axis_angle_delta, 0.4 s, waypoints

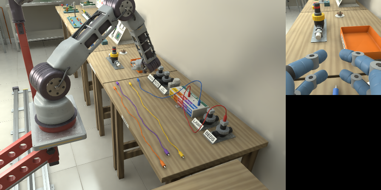R 800 386 963, 6 91 -40, 100 -6 0, 18, tips 18 -17 147, 18 17 147, -18 18 147, -18 -18 147. Base. Camera 240 -952 1602, 35 78 -51, 92 -40 2

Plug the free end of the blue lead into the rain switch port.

position: 0.0 -0.1 -0.1; rotation: -0.01 -0.82 -0.57 0.3; gripper: 0.8; thumb: 0.0 0.4 0.0; index: 0.0 -0.4 0.0; middle: 0.0 -0.4 0.0; ring: 0.0 0.4 0.0
base: 0.0 0.0 0.0
